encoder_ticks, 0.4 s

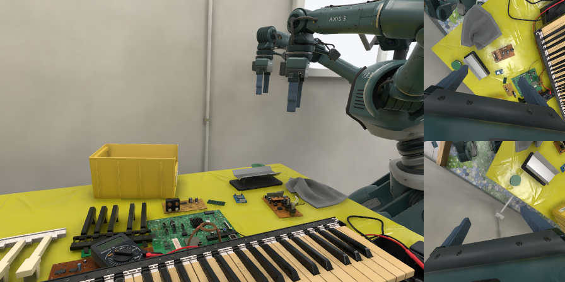R joints 120 1 -101 64 -59 95 -118, 479 42 1047, 0 0 -100, 0 100 0, 110. L joints 4 114 16 119 121 -95 33, 319 361 1031, 0 0 -100, 0 100 0, 110. Torso joints 295. Camera 242 1123 1105, 37 -90 -24, -92 -39 3
3410,2055,904,2773,1375,3124,701,110,2096,3351,2231,3402,3427,972,2423,110,295

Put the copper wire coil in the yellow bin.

3416,2052,907,2760,1379,3134,695,110,2096,3360,2238,3392,3439,965,2418,110,276
